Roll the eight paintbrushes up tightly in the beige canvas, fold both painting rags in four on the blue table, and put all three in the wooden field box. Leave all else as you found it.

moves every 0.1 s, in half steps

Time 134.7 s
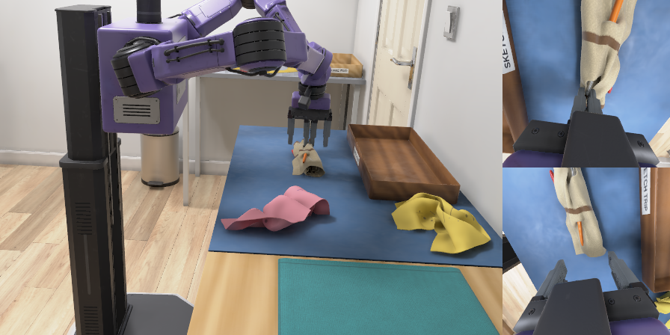C519 R540598586502599512599500489080e504526505 L546613633500600500400500508008e499506677

L500500516
hold
hold
hold
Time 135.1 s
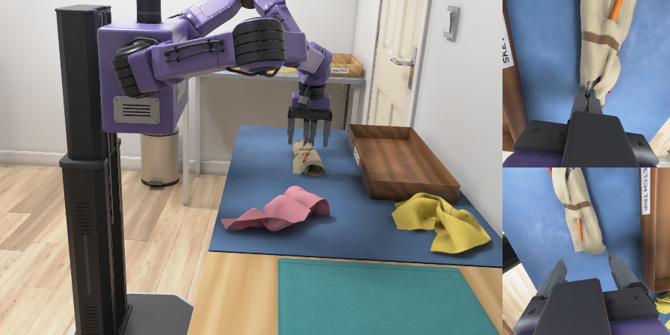C519 R540598586502599512599500489080e504526505 L546613634500600500400500508008e498505679

hold
hold
hold
hold
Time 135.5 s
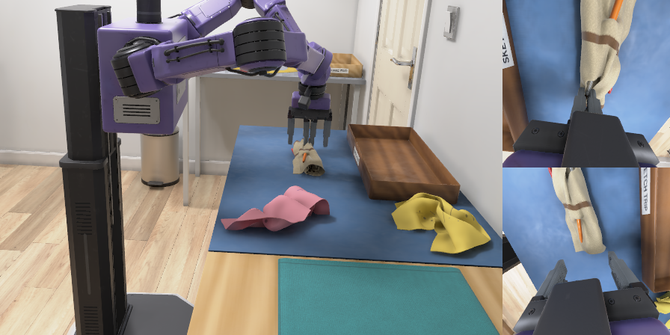C519 R540598586502599512599500489080e504526505 L546613634500600500400500508008e498505679

hold
hold
hold
hold
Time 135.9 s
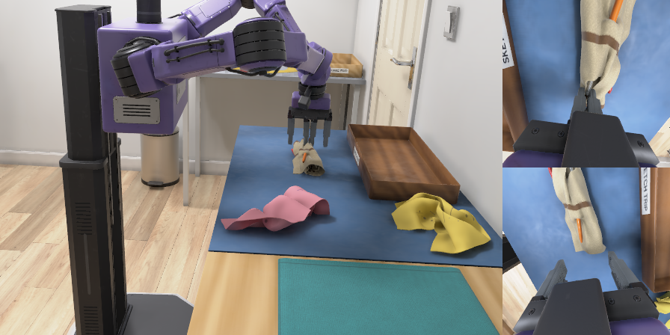C519 R540598586502599512599500489080e504526505 L546613634500600500400500508008e498505679

hold
hold
hold
hold
